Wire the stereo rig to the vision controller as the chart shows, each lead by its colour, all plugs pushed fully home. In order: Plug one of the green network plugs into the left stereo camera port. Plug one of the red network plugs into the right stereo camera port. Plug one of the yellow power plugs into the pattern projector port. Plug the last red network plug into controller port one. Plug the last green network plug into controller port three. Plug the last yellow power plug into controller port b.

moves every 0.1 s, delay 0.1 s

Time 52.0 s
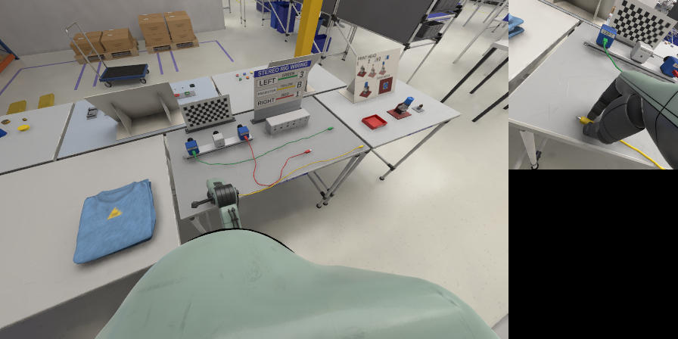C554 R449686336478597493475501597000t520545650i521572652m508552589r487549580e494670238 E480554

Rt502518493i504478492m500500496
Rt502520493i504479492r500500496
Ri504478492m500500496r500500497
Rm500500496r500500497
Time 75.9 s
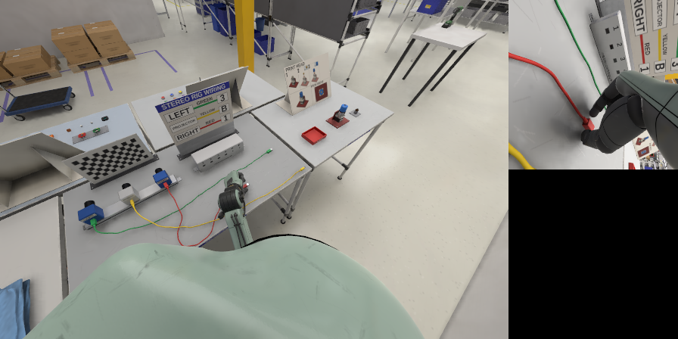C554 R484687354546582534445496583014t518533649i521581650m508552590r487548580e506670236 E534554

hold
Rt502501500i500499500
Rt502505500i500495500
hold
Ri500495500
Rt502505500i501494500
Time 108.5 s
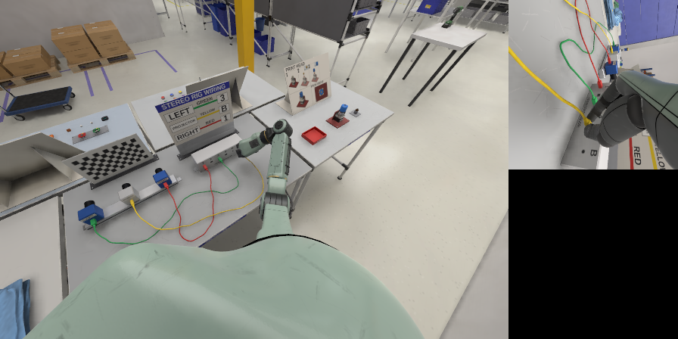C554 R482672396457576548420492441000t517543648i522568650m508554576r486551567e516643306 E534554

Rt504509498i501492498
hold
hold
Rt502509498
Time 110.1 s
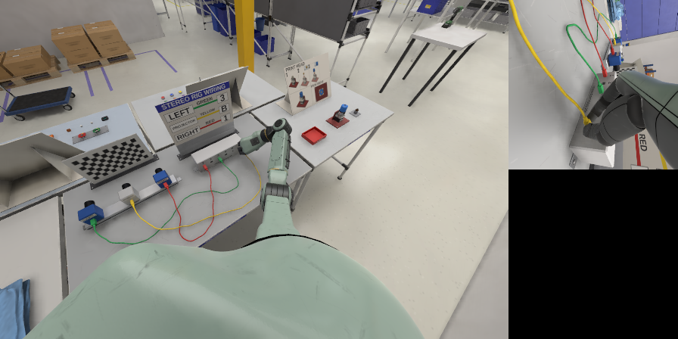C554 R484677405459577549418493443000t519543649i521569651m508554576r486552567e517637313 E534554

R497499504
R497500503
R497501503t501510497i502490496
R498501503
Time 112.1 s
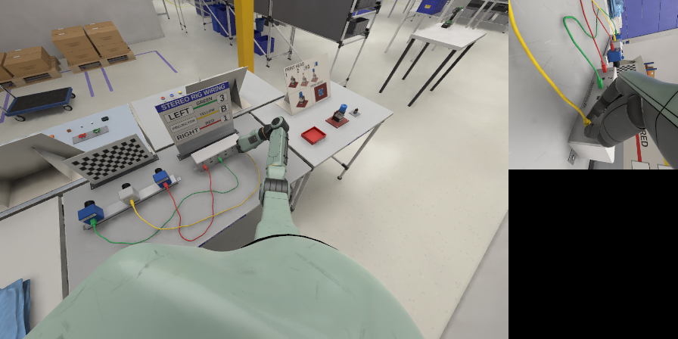C554 R481677408460577549418493444000t517543648i523566650m508554576r487551568e515634316 E534554

R490503508t507536484i506467483
R490503510500501500500
hold
hold
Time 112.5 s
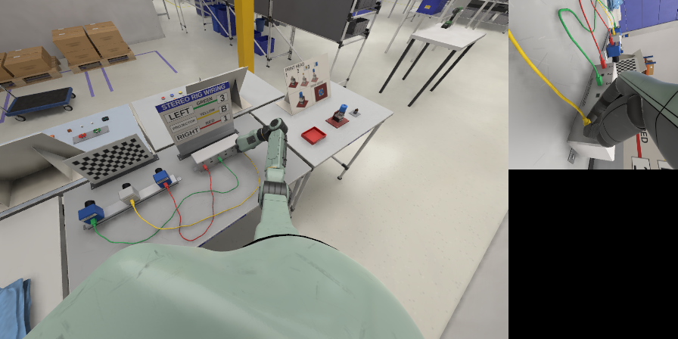C554 R480678409462577551415493448000t518543649i522566650m508554576r487551568e515636315 E534554

R496501505t504528489i505474488
R497501503t501510497i501491497
R498500502t501500500i501500500
R500499500t501500500i500501500
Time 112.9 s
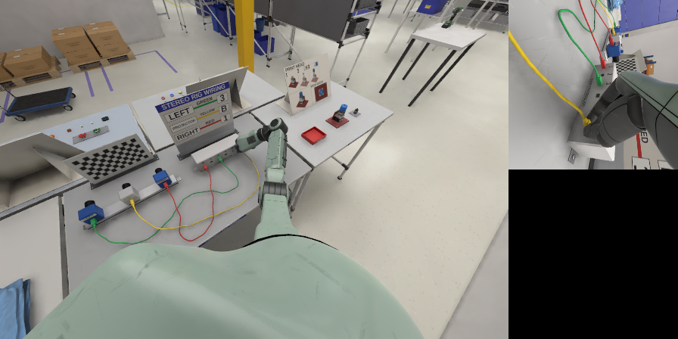C554 R480677409463577551415493449000t518542649i522566650m508554576r487551568e515637314 E534554

Rt501500500i500501500
hold
Rt500498499i500502499
R501499499t500495499i499507499m500498503r500499503
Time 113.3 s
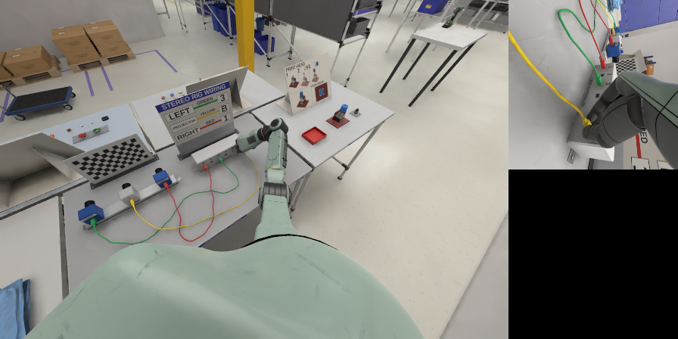C554 R480677408462577552415493448002t519540649i522568650m508554576r487551568e515637313 E534554

R502497498t500491499i498513499m500499504r500499506
R503495496t500493500i498510501m500499509r500499506
R505492492t501497500i499504501m500501506r500499507
R507489489m500500503r500499506
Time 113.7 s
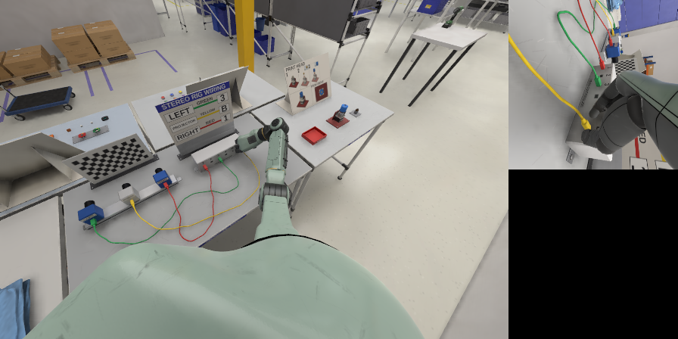C554 R481675407462577552415493448016t519532648i520581650m508553583r487550574e516639311 E534554

R510486485500503500500i500499500m500500503r500499504
R511484482500507499500m500500503r500499502
R511485482499511498500
R511486482499514498500m500500503
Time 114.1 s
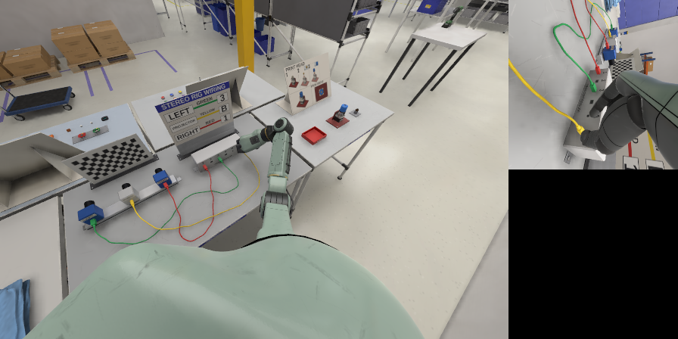C554 R485670401466577554412494453015t519532648i520580650m508553586r487549579e517644306 E534554

R509487483499516498500
R508488485499516498500
R508489486499516499500
R508489485499516499500
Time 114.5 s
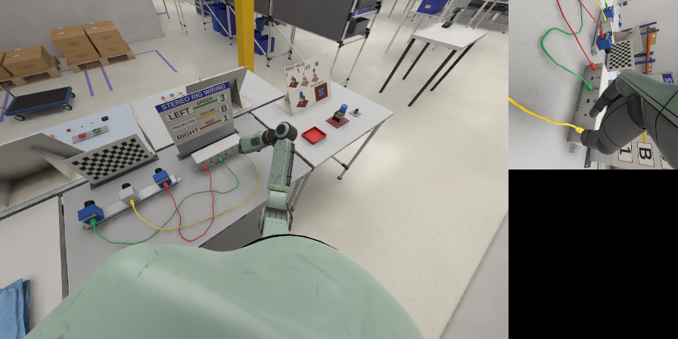C554 R490664394482579559403496475015t519532648i520580650m508553589r487548579e516652295 E534554

R508489484498515498500
R509489485498515498500
R509489486499514498500
R508490486499511499500
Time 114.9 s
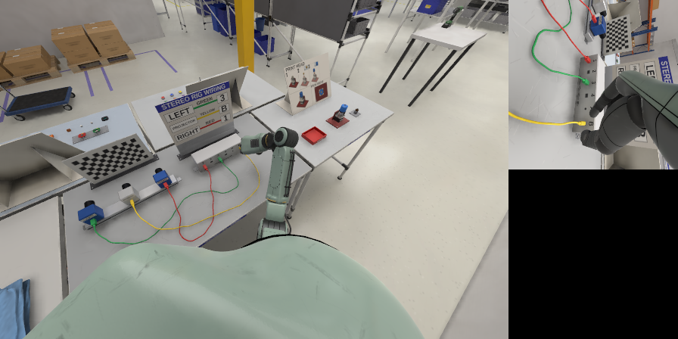C554 R495659387498580560400498499015t519532648i520580650m508553589r487548579e514657287 E534554

R507492489499508499500
R506495492499505499500
R503498495
hold
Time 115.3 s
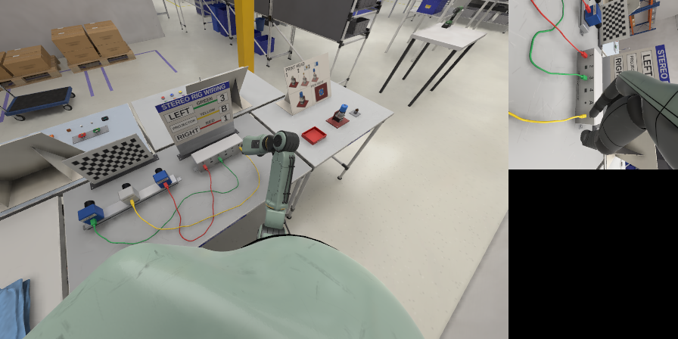C554 R499656382507581558401500512015t519532648i520580650m508553589r487548579e513659283 E534554

hold
hold
hold
hold
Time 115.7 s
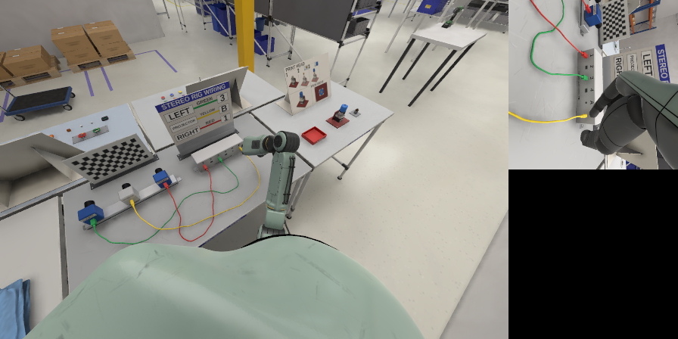C554 R499655382507581558401500512015t519532648i520580650m508553589r487548579e513660283 E534554

hold
hold
hold
hold
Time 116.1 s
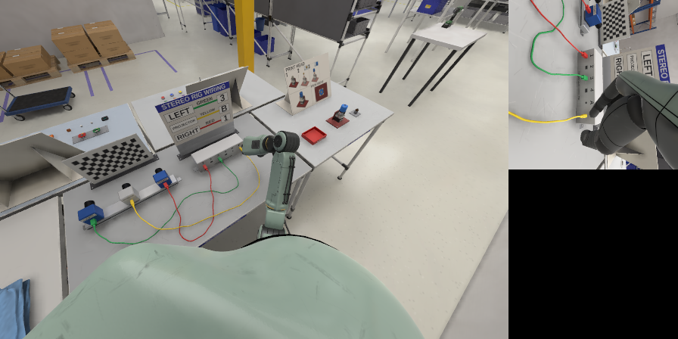C554 R499655382507581558401500512015t519532648i520580650m508553589r487548579e513659283 E534554

done
